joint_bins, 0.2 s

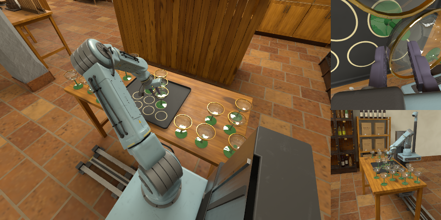R joints 18 51 -45 100 1 56 -10, 347 -416 100, -37 -13 -92, -86 -32 39, 27. Torso joints 462. Base. Camera -23 117 705, 31 -57 -76, -88 -48 0

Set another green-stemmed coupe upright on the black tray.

123 122 124 122 119 144 128 97 128 128 128 128
